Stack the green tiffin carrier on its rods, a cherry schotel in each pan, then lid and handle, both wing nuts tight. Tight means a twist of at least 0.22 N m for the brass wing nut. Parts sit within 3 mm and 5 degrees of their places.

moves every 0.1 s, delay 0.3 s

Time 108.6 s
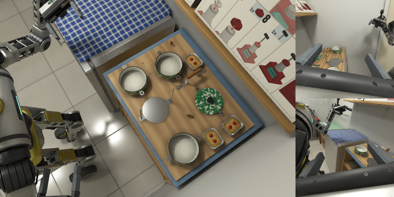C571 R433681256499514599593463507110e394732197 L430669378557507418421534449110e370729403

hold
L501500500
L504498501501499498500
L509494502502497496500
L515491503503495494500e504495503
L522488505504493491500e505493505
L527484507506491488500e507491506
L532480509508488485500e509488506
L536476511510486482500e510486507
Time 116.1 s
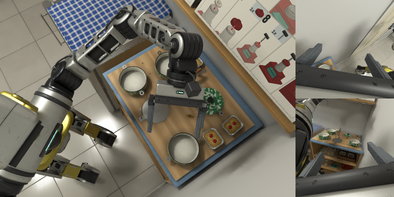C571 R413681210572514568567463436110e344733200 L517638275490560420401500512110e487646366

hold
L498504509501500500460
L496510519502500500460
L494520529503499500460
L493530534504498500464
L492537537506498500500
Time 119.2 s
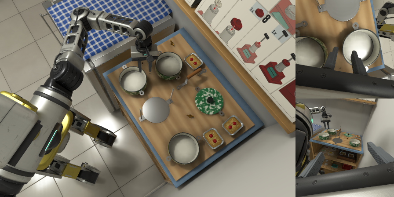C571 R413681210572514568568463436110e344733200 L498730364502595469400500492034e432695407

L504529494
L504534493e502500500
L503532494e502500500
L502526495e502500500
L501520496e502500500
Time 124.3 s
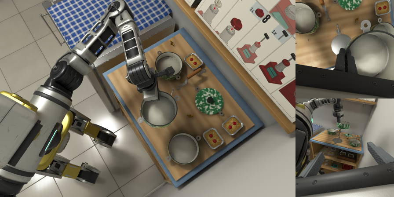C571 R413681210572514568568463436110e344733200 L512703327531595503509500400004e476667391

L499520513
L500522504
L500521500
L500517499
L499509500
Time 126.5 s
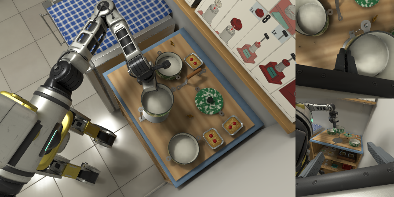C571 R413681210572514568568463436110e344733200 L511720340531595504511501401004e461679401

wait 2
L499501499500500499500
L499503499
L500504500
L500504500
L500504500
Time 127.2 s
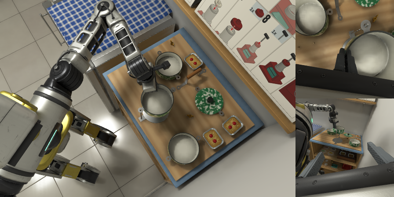C571 R413681210572514568568463436110e344733200 L511721340531595504510501401004e461679401

L500505500500500500500
L500505500
hold
hold
hold
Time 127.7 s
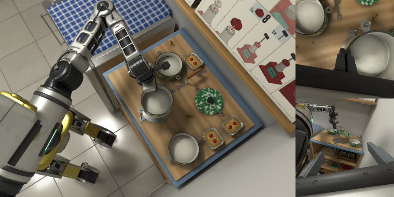C571 R413681210572514568568463436110e344733200 L511723340530595502510499401004e460679402

L500497501
L500492501
L501489500503501499500
L500490500502501499500
L500497500
L500502500500500500500
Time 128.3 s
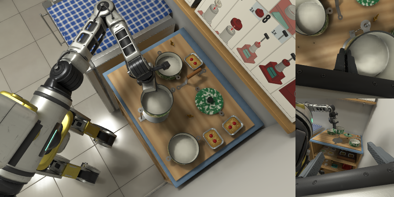C571 R413681210572514568568463436110e344733200 L511722340531595504510501401004e460679402

L500503500
hold
L500500499500500500500
hold
L500499500
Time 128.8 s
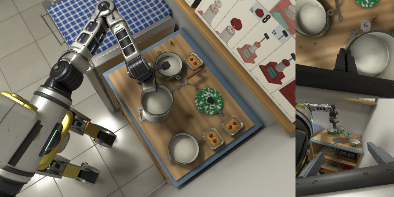C571 R413681210572514568568463436110e344733200 L511721340531595506510503401004e461679401

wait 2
L500501500
L500502500
L499504500
L500504500
L500504500
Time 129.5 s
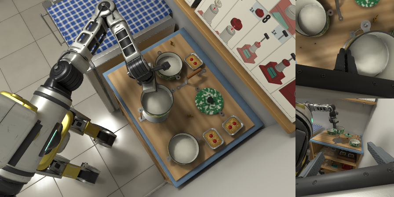C571 R413681210572514568568463436110e344733200 L511721340531595506510503401004e462679401

L500504500
L499504500
hold
L500500499
hold
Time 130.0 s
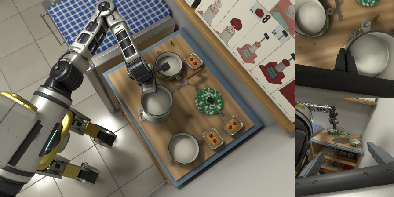C571 R413681210572514568568463436110e344733200 L511723340531595506510503401004e461679401

hold
L500493500
L500488500
L500488500498500500500
L500493500497499500500
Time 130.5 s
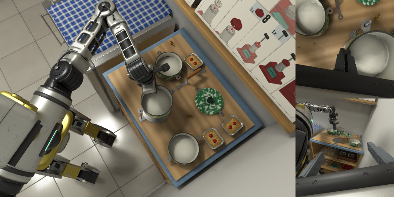C571 R413681210572514568568463436110e344733200 L511724340531595506510503401004e461679401

L500499500
L500503499
hold
hold
hold
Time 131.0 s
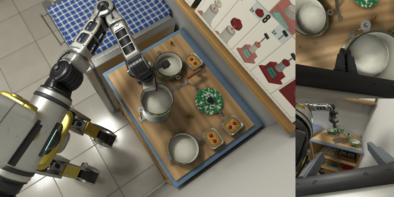C571 R413681210572514568568463436110e344733200 L511720340531595504511501401004e461679401

hold
L500500500
L500501500
L500503500
L499504500
L499504500
L500504500
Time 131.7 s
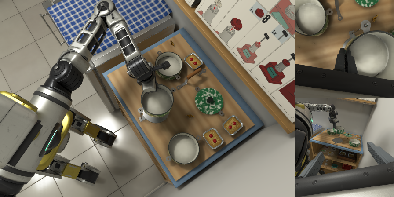C571 R413681210572514568568463436110e344733200 L511721340531595504510501401004e461679401

L500505500
L500505500
L500499500501500500500
hold
L500498500501500499500
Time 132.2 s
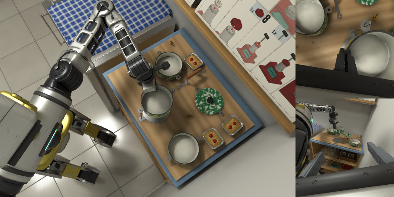C571 R413681210572514568568463436110e344733200 L511723340531595502510499401004e460679402

L500499500
hold
hold
L500496500500500499500
L500492500
L500491501
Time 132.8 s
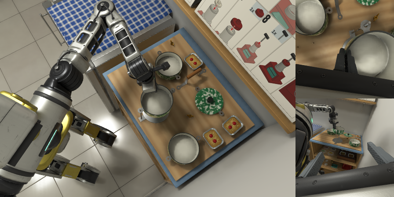C571 R413681210572514568568463436110e344733200 L511723340531595504510500401004e460679402

L500493501501500499500
L500498501
L500502500
hold
hold
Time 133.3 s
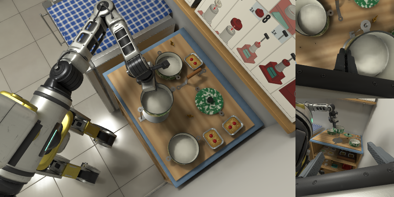C571 R413681210572514568568463436110e344733200 L511720340533594505510502401004e461679402

hold
L500500500
hold
L500501500
L500503500
L500504500
L500504500
L500504500
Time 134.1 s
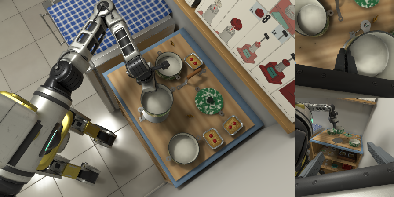C571 R413681210572514568568463436110e344733200 L511721341533594505510502401004e460679402

L499504499
L499503499
L500501500
hold
hold
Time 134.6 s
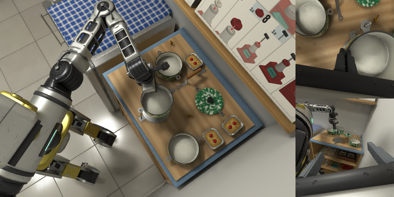C571 R413681210572514568568463436110e344733200 L511724340532594505510502401004e460679402

hold
L500508500
L500518500
L499528500
L499533500
L500535500
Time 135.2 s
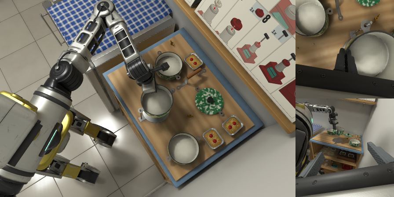C571 R413681210572514568568463436110e344733200 L511725340533594505510502401004e460680402

L500533500
L500527500
L500520500
L499514500
L499510500
